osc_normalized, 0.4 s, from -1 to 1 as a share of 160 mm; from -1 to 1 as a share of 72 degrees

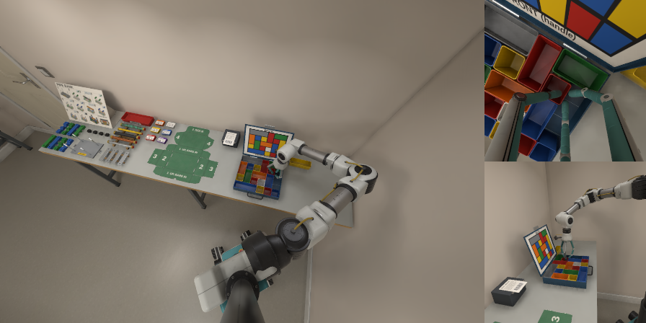R 411 -462 894, 7 1 -100, -63 -77 -5, 17, tips 0 -15 199, 13 7 199, -13 7 199. Base. Head -25 60. Camera 36 -41 1979, 45 -21 -87, -43 -90 0

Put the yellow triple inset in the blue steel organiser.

[-0.034, -0.087, 0.251, 0.004, 0.007, -0.070, 0.81, 0.000, 0.000, 0.000, 0.000, 0.000, 0.000, 0.000, 0.000, 0.000, 0.000, 0.000, 0.000, 0.000, 0.000]
